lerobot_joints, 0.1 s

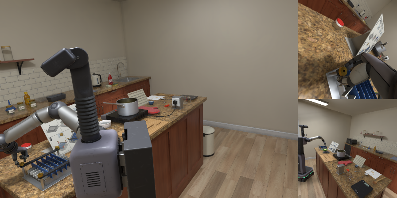R joints 121 45 35 79 -92 -87 127, 524 -386 94, 0 0 -100, -21 -98 0, 22, tips 13 16 105, 13 63 105, 6 37 61, -9 33 55. Torso joints 825. Base. Camera -100 666 657, -8 -96 -26, -99 11 -8
{"j1.pos": 121.4, "j2.pos": 44.5, "j3.pos": 35.1, "j4.pos": 79.0, "j5.pos": -91.8, "j6.pos": -86.5, "j7.pos": 126.9, "grip.pos": 27, "thumb_x.pos": 12.9, "thumb_y.pos": 15.6, "thumb_z.pos": 104.8, "index_x.pos": 12.6, "index_y.pos": 63.4, "index_z.pos": 105.2, "middle_x.pos": 5.7, "middle_y.pos": 36.5, "middle_z.pos": 61.3, "ring_x.pos": -8.6, "ring_y.pos": 33.5, "ring_z.pos": 54.8, "t1.pos": 824.9, "forward.pos": 0.0, "left.pos": 0.0, "turn_left.pos": 0.0}

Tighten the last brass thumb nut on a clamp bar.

{"j1.pos": 127.9, "j2.pos": 51.4, "j3.pos": 32.0, "j4.pos": 90.3, "j5.pos": -102.5, "j6.pos": -76.9, "j7.pos": 114.0, "grip.pos": 27, "thumb_x.pos": 13.0, "thumb_y.pos": 15.4, "thumb_z.pos": 104.9, "index_x.pos": 12.6, "index_y.pos": 63.5, "index_z.pos": 105.1, "middle_x.pos": 5.7, "middle_y.pos": 36.3, "middle_z.pos": 62.1, "ring_x.pos": -8.7, "ring_y.pos": 33.4, "ring_z.pos": 55.2, "t1.pos": 825.0, "forward.pos": -0.2, "left.pos": -0.1, "turn_left.pos": 0.0}
